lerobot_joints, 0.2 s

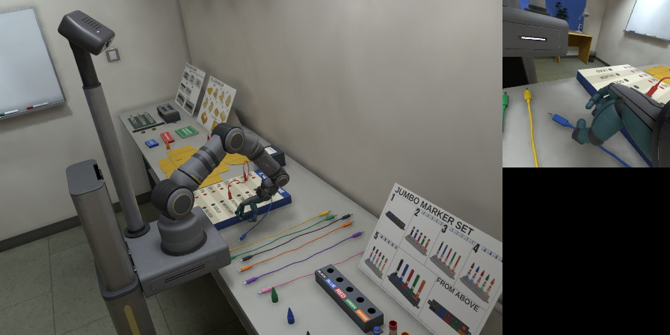R joints -17 59 2 87 25 77 -113, 325 157 44, -43 -34 -84, -61 79 0, 13, tips 14 22 90, 14 58 92, 5 37 62. Torso joints 585. Base. Camera -114 -1189 981, 31 84 -45, 90 -41 -14
{"j1.pos": -17.3, "j2.pos": 58.8, "j3.pos": 1.7, "j4.pos": 87.2, "j5.pos": 24.5, "j6.pos": 77.2, "j7.pos": -112.5, "grip.pos": 16, "thumb_x.pos": 14.2, "thumb_y.pos": 21.8, "thumb_z.pos": 90.4, "index_x.pos": 14.4, "index_y.pos": 57.6, "index_z.pos": 91.6, "middle_x.pos": 5.5, "middle_y.pos": 36.9, "middle_z.pos": 61.9, "t1.pos": 585.3, "forward.pos": 0.0, "left.pos": 0.0, "turn_left.pos": 0.0}

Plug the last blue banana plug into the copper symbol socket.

{"j1.pos": -16.7, "j2.pos": 58.6, "j3.pos": 1.1, "j4.pos": 90.4, "j5.pos": 25.2, "j6.pos": 74.6, "j7.pos": -114.1, "grip.pos": 16, "thumb_x.pos": 13.5, "thumb_y.pos": 21.1, "thumb_z.pos": 90.9, "index_x.pos": 14.4, "index_y.pos": 57.6, "index_z.pos": 91.6, "middle_x.pos": 5.5, "middle_y.pos": 36.9, "middle_z.pos": 61.8, "t1.pos": 586.1, "forward.pos": 0.0, "left.pos": 0.0, "turn_left.pos": 0.0}
